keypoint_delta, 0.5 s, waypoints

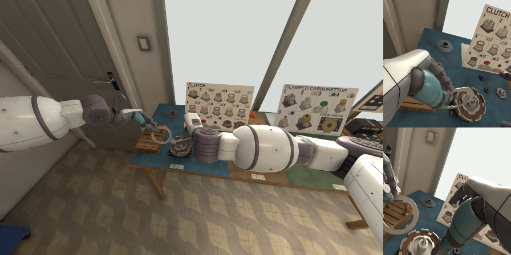R -30 456 426, -26 88 40, 3 -41 91, 78, tips 22 -11 153, 22 122 155, 9 55 93. L -192 464 444, 68 72 -14, 15 -31 -94, 0, tips 22 -49 152, 31 -65 154, 5 -66 154. Base. Head 6 46. Camera 646, 0 72 70, 100 0 0

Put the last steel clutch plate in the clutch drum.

R500499499500503500502496507t500500501i500505498m500500500 L529527513532461499527471492t504471487i498519491m502509495 B500500500 E499500
